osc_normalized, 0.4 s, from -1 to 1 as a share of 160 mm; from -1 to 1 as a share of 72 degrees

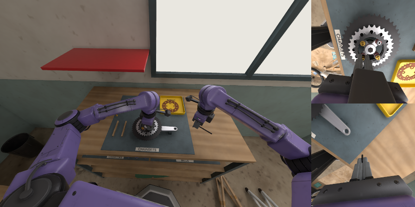R 470 -130 124, 0 0 -100, 89 -45 0, 4. L 426 114 87, 0 0 -100, 100 -3 0, 8. Base. Head 13 46. Camera 129 17 598, 68 15 -72, 22 -98 0

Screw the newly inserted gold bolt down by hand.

[0.000, 0.000, 0.000, 0.000, 0.000, 0.000, 1.00, 0.000, 0.000, 0.000, -0.002, 0.000, 0.259, 0.61, 0.000, 0.000, 0.000, 0.000, 0.000]
